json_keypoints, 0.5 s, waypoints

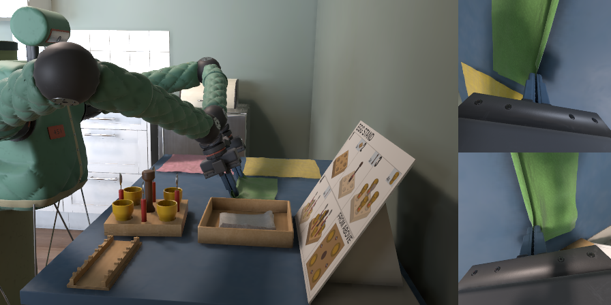R 747 -67 23, 42 5 -91, 90 11 42, 2. L 723 131 24, 42 5 -91, -90 -11 -42, 2. Base. Camera 994 -1276 419, -21 95 -22, 98 22 2
{"right": {"points": [696.7, -72.8, 131.6, 736.7, -68.0, 18.0, 756.5, -65.7, 27.2]}, "left": {"points": [672.9, 124.8, 132.7, 713.1, 129.8, 19.2, 732.8, 132.2, 28.4]}, "base": [0.0, 0.0, 0.000]}

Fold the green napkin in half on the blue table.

{"right": {"points": [671.1, -75.7, 132.7, 713.0, -70.5, 19.9, 731.0, -68.5, 28.4]}, "left": {"points": [649.1, 122.1, 133.6, 690.2, 127.5, 20.5, 708.2, 129.7, 28.9]}}
